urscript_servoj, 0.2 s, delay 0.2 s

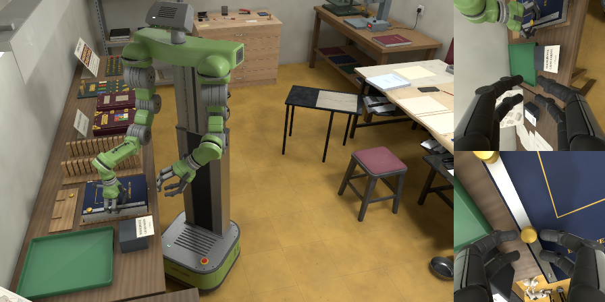R joints -12 -14 56 64 54 -135 -134, 469 -99 46, -2 5 -100, -95 -31 0, 31, tips 19 -24 131, 18 23 130, -18 23 131, -18 -23 131. L joints 26 -36 82 84 102 -137 -1, 472 185 278, 46 -59 -67, -41 52 -75, 20, tips 18 18 147, 18 -18 146, -18 -18 146, -18 18 147. Torso joints 756. Base. Camera 1285 895 1208, -72 -38 -58, -46 89 -1
servoj([-0.2149, -0.2499, 0.9811, 1.1257, 0.9402, -2.3640, -2.3365]) # right
rq_move(192) # right
set_thumb([0.019, -0.024, 0.131]) # right
set_index([0.018, 0.023, 0.130]) # right
set_middle([-0.018, 0.023, 0.131]) # right
set_ring([-0.018, -0.023, 0.131]) # right
servoj([0.4566, -0.6281, 1.4229, 1.4587, 1.7808, -2.3982, -0.0116]) # left
rq_move(214) # left
set_thumb([0.018, 0.018, 0.147]) # left
set_index([0.018, -0.018, 0.146]) # left
set_middle([-0.018, -0.018, 0.146]) # left
set_ring([-0.018, 0.018, 0.147]) # left
set_torso([0.756])
set_base([0.000, 0.000, 0.0000])

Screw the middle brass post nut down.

servoj([-0.2149, -0.2506, 0.9819, 1.1256, 0.9403, -2.3638, -2.3338]) # right
rq_move(245) # right
set_thumb([0.018, -0.010, 0.125]) # right
set_index([0.018, 0.005, 0.122]) # right
set_middle([-0.018, 0.004, 0.122]) # right
set_ring([-0.018, -0.004, 0.122]) # right
rq_move(215) # left
set_index([0.018, -0.018, 0.147]) # left
set_middle([-0.018, -0.018, 0.147]) # left
set_base([0.000, 0.000, 0.0001])
